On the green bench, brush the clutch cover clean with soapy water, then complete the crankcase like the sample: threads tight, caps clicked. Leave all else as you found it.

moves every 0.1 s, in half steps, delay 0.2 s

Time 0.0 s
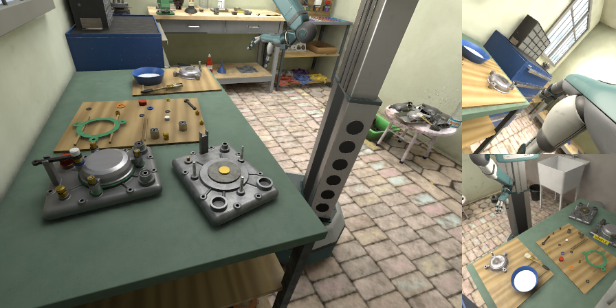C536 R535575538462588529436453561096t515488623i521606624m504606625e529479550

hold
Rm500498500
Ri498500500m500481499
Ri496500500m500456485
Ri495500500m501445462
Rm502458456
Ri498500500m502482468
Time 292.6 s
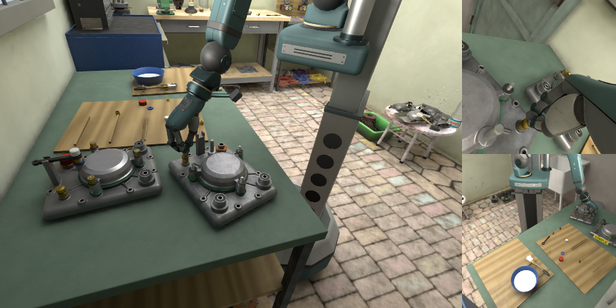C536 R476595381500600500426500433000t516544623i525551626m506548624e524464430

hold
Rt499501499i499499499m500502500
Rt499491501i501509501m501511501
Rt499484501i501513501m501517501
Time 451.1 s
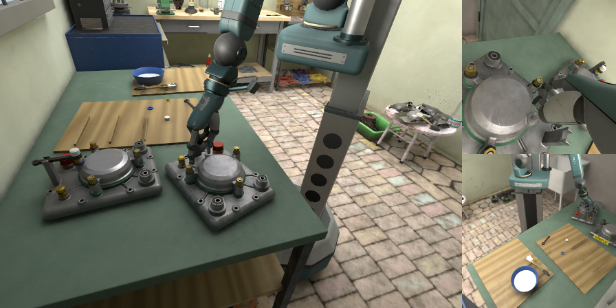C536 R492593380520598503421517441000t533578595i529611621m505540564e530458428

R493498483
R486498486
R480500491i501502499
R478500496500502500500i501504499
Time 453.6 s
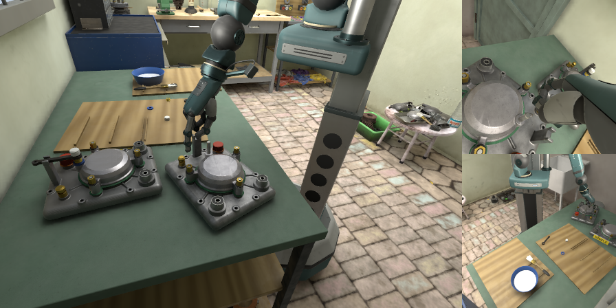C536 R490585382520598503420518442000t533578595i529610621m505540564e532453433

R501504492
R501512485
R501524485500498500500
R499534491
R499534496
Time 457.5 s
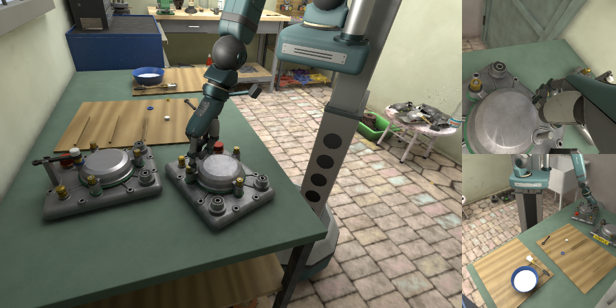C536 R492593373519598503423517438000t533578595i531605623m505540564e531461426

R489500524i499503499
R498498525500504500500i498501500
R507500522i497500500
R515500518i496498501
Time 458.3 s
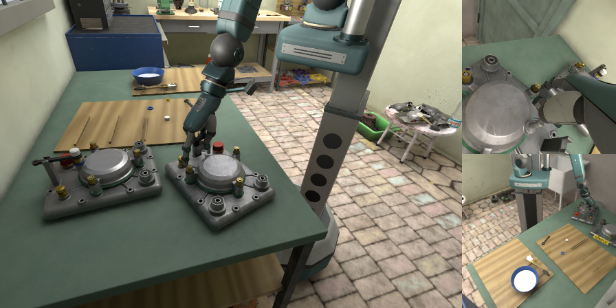C536 R491593378519598502421517441000t533578595i528617618m505540564e530459428

R510500478i501495502
R503500474i502496502
R494500476i503499500
R487500483
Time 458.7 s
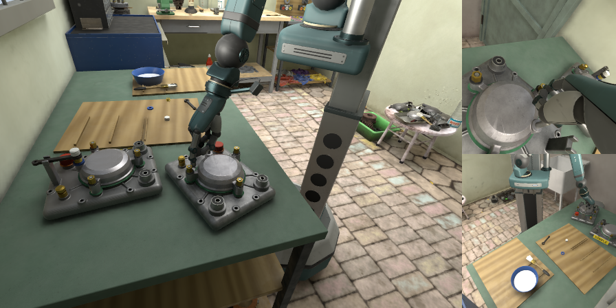C536 R493593376519598502423517439000t533578595i525607622m505540564e531459427

R481500489i504504499
R478498496500502500500i502506499
R478498507500504500500i501508499
R480498514i500509498
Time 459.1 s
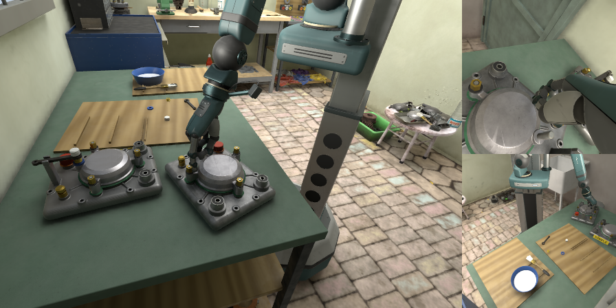C536 R492593373519598503423517438000t533578595i529600624m505540564e531461426

R484500522500506500500i498511497
R486500527i496512496
R492498527i494513495
R499498525i492511496
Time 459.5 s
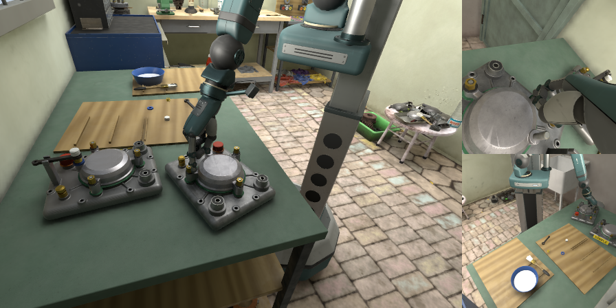C536 R491593374519598503423517439000t533578595i536601624m505540564e530461426

R507498517i493509496
R509498510498502499500i492505498
R510498502498500499500i492503499
R508500495500498500500i491500500
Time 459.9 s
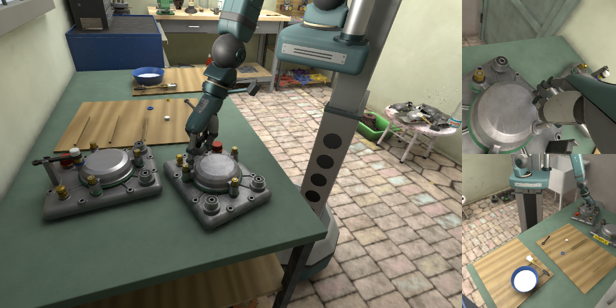C536 R492593377519598503422517439000t533578595i534614619m505540564e530459427

R503500486500498500500i494498501
R496500482500498500500i496497501
R489500483i501497502
R486500486i504496502
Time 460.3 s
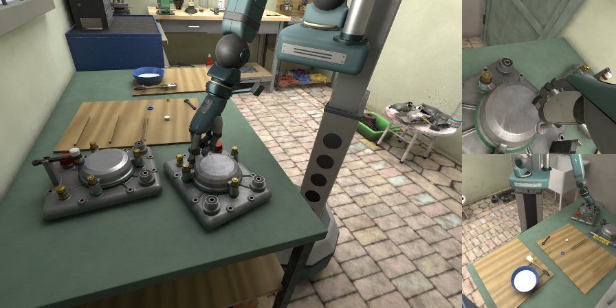C536 R494593376519598503423517438000t533578595i524615619m505540564e531459427

R483500494500502500500
R481500500500504500500i504497501
R483498507
R486498514500504500500
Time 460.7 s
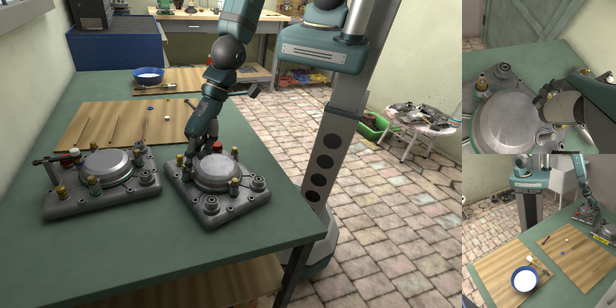C536 R491593373519598503423517438000t533578595i527611621m505540564e531461426

R495500519
R500500523500504500500
R504500529
R507500534500504500500i496496502
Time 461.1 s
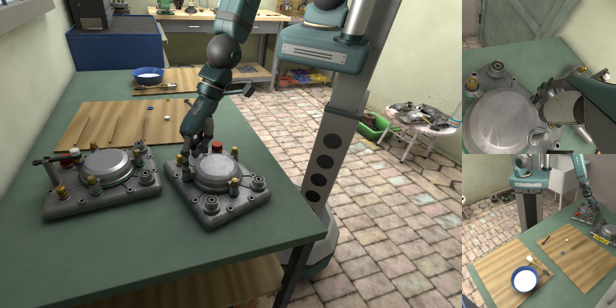C536 R489593374519598503422517440000t533578595i532611621m505540564e530461427

R506500532i494495503
Ri491492504
Ri490493503
Ri489493503
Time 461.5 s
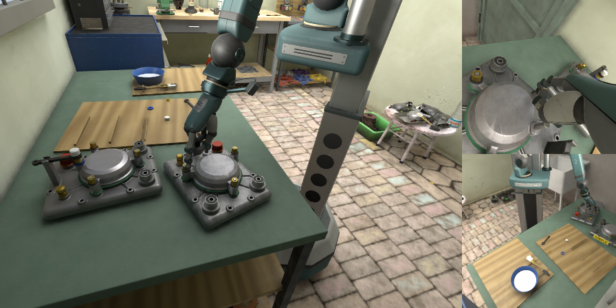C536 R491592378519598503422517440000t533578595i537615619m505540564e530459428

R490502509i490495502
R499500502i498500500
R515498495500498500500i502503499
R520500492
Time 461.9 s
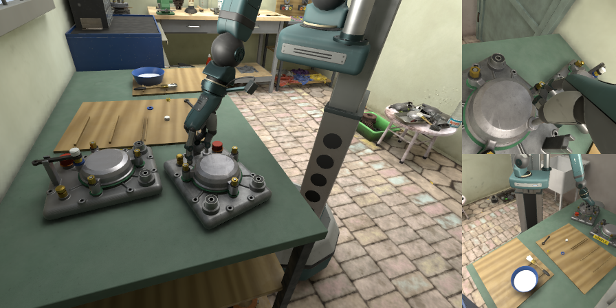C536 R490593380519598502421517441000t533578595i526606622m505540564e529459429

R513500494500498500500
R506500500
R504500506
R509500503
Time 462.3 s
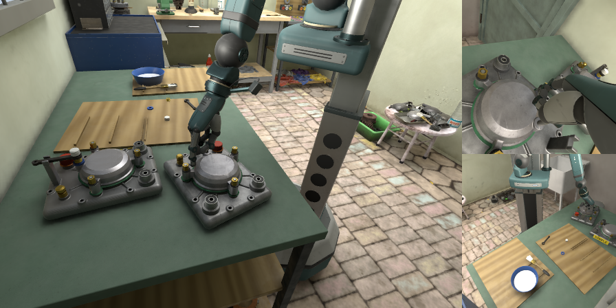C536 R493593378519598502422517440000t533578595i528609622m505540564e531459428

R513500492500496500500
R513498477500494500500
R505500468500494500500
R493500468
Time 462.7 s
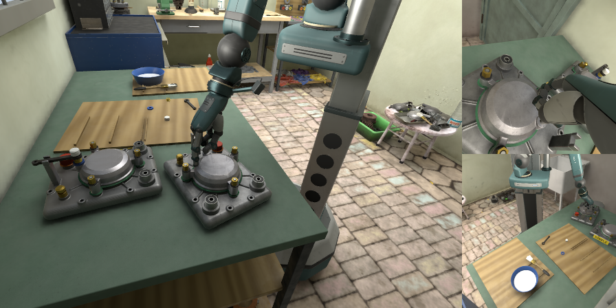C536 R495593378519598503423517439000t533578595i528609621m505540564e531458427

R480500472
R473500480500502500500
R469500493500504500500
R468498506499506502500
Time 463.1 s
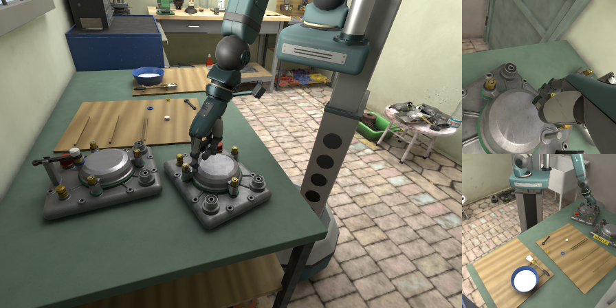C536 R494593372519598503424517437000t533578595i528609621m505540564e532460425

R474498518499506502500
R484500526500506500500
R495500532500506500500
R507500532
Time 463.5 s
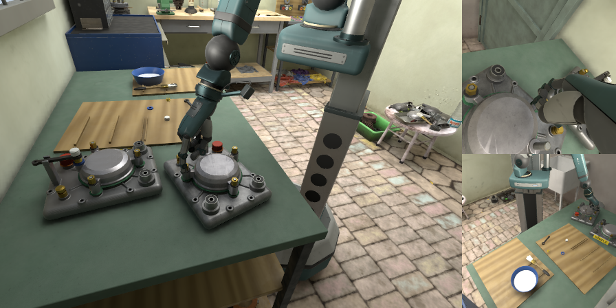C536 R487592372519598502422517439000t533578595i528609621m505540564e529462426

R519500530
R523500523i500495502
R519500513
Ri502494502
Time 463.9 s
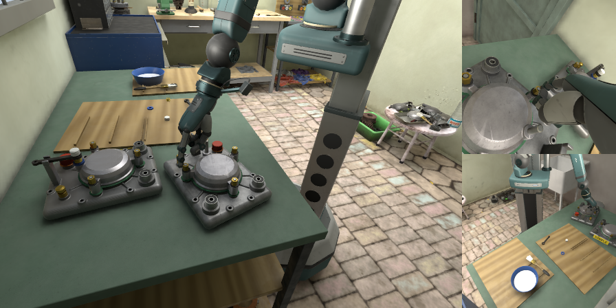C536 R488593378519598501420516442000t533578595i528616619m505540564e529460428

hold
Ri500499500
R502496501i500501500
R502488501i500502500
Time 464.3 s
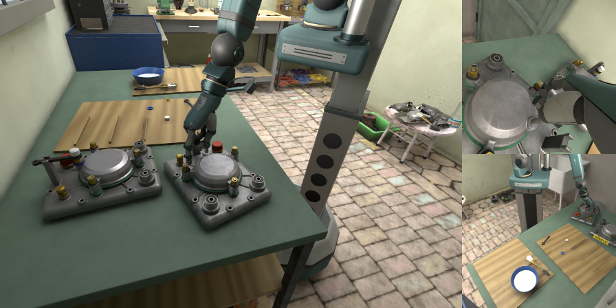C536 R490593380519598502421517442000t533578595i529608622m505540564e529459429

R500478500
R500472500
R500470500
R500472500
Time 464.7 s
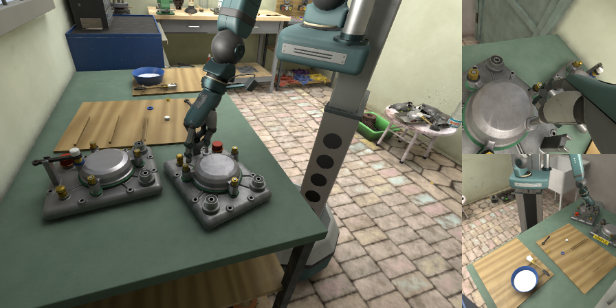C536 R490590380519598502421516441000t533578595i529610621m505540564e530457429

R500480500
R500488500
hold
hold
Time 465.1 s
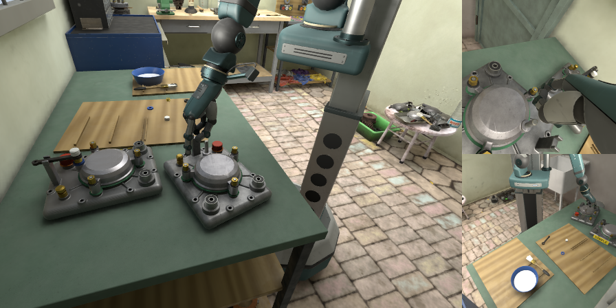C536 R490585380519598502421517441000t533578595i529610622m505540564e532453432

hold
R494506504
R488512509501502498500
R489524507
R492534504500502500500
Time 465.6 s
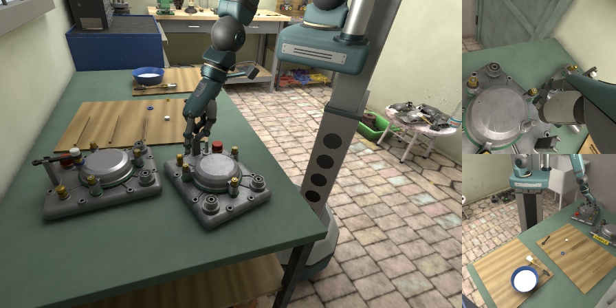C536 R490585380519598502421517441000t533578595i529610622m505540564e532453432

R497536503
R499526502500500500500
R499514502
R500504500
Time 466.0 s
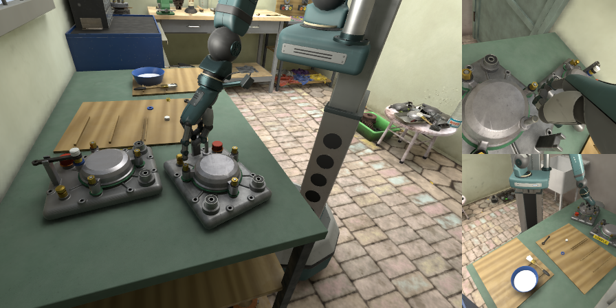C536 R488591381520598502420517443000t533578595i529610622m505540564e529458430

hold
hold
R513500500500498500500
R527498497500496500500
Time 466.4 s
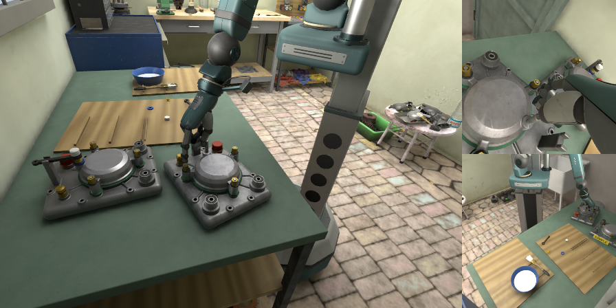C536 R488593381520598502420517443000t533578595i529610622m505540564e528459429

R528498487500494500500
R521500478500494500500
R508500471500494500500
R497500467
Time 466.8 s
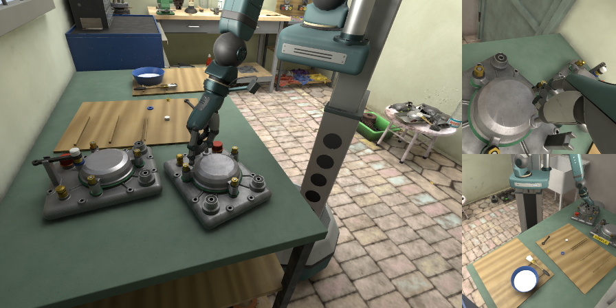C536 R492593379520598503422517440000t533578595i529610622m505540564e530458428

R483500470
R475500480
R478500496500502500500
R490498509500504500500
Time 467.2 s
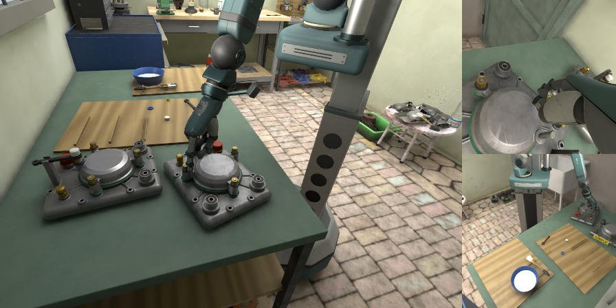C536 R491593373520598503423518439000t533578595i529610622m505540564e531460426

R495498513
R495500513
R495500513500502500500i498499500
R495500513
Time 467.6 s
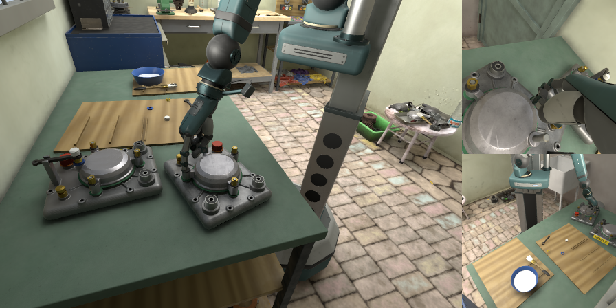C536 R488593374520598503422517440000t533578595i530612621m505540564e529461427

R495500513500504500500
R495500513i496495502
R497500509
hold
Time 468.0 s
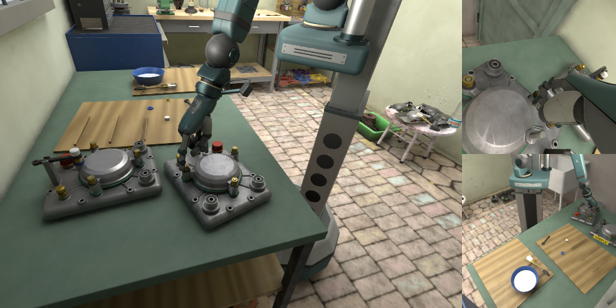C536 R488593375520598503421517441000t533578595i531615619m505540564e529461427

Ri496493503
Ri497492503
Ri498491503
R497500501i500491503
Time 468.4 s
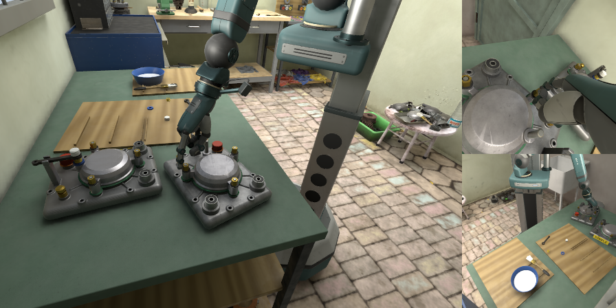C536 R487593376520598502421517441000t533578595i528615619m505540564e529461428

R494500498i500492503
R493500495i501492503
R493500495500500500500
R491500495i502496501
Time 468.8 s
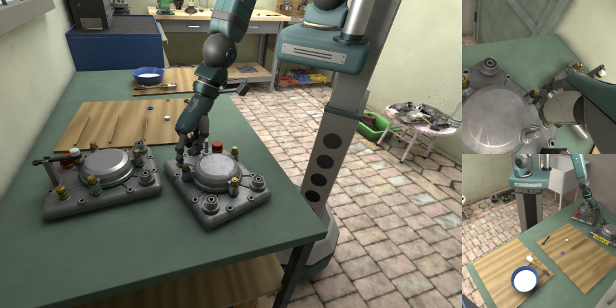C536 R486593376520598502421517442000t533578595i526608622m505540564e528461428

R492500497500502500500i502498501
R497500508i502500500
R501500520500502500500i502504499
R508500526500502500500i501506498
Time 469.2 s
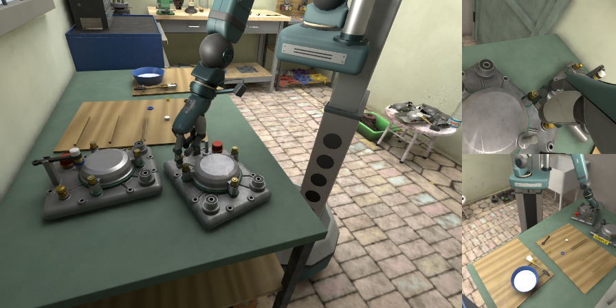C536 R484593375520598502420517442000t533578595i528603623m505540564e528462428

R513500524
R517500517i500503499
R518498509
R511498504
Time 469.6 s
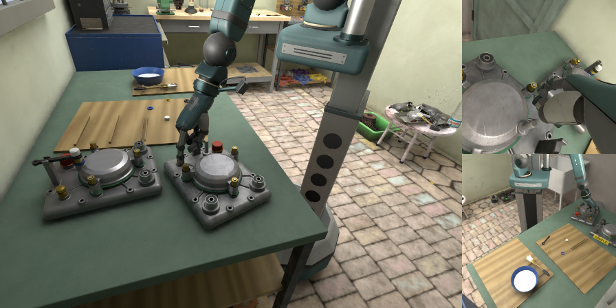C536 R486593380520598502420517443000t533578595i529609622m505540564e528460429

R506500502
hold
R500500500
hold
hold
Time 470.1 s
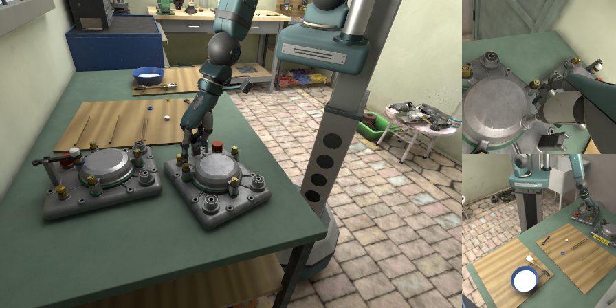C536 R488593381520598502420517443000t533578595i529609622m505540564e528459429

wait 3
Rt500498502i499500500
Rt499484516i496500501m500500502
Rt494457530i491498502m501501505
Rt489432528i489496502m501502507
R502504505t487427517m501501506
Rt483440505i495497501m500502505
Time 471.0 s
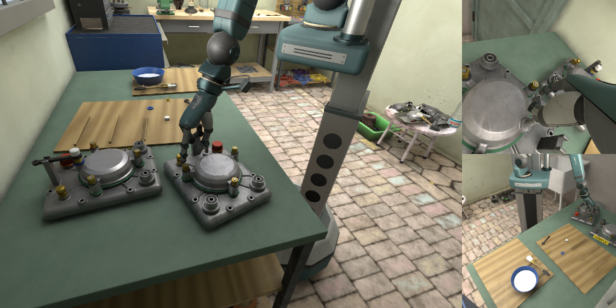C536 R487592380519598501420517443000t533561613i523609623m506541567e528459429

Rt489469496m500502504
hold
hold
R502482501t499512500i499489501
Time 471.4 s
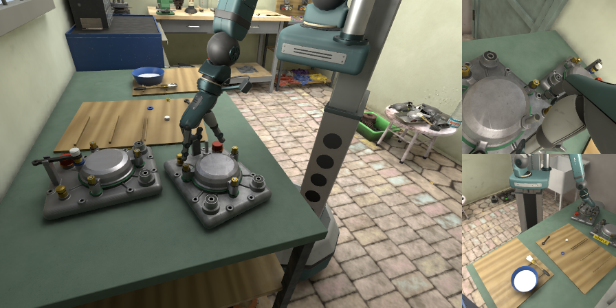C536 R488593381520598502420517443068t517491624i516605624m506543573e528459429

R500462500499498502500t500511501i499488501
R498438493501488509500t500513500i500487500
R497430486503474516500t500511500i500488500
R495452477503458527500t500512500i500487500
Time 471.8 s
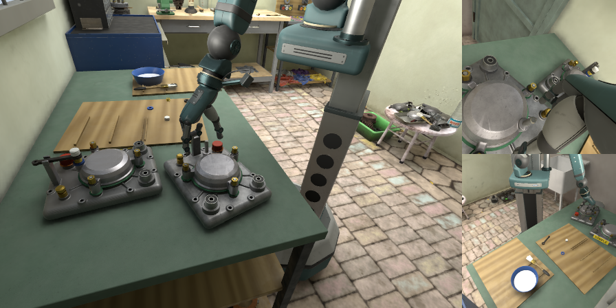C536 R488588381519598502420516442054t515500624i515594625m506544574e529457431

R492482469505444538500t500513500i500487500
R491500467507438545500t500511500i500488500
R491502467508440548500t500510500i500488500
R493502468510442550500t500509500i500488500
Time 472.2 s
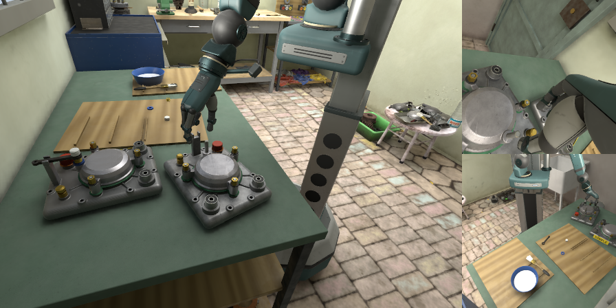C536 R485580376495600508441504419032t515514624i515578625m506544574e534451432

R492502469511444553500t500509500i500495500
R492504469512446555500t500505500i500498500
R492506469512450555500t500503499i500495499m500500499
R494506476509460546500t500503500i500497500m499500500
